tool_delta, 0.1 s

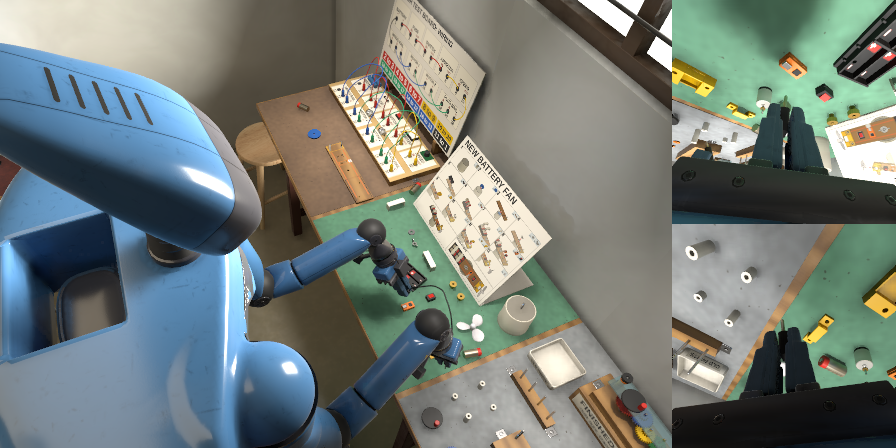R 283 1236 509, 30 95 4, -85 25 47, 10. L 194 1235 712, 45 86 -24, 54 -5 84, 10. Base. Camera 1339, 0 80 61, 100 0 0

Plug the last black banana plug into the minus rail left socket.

R486499494499481520490 L485504502486494476490 B500500500
